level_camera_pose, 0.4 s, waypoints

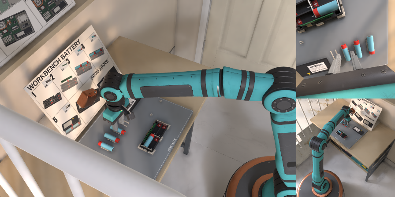R -122 1059 767, 0 100 0, -54 0 -84, 30. Camera 1940, 0 76 65, 100 0 0
R469765442500600500446500416030

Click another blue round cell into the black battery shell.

R468766442500600500453500412030
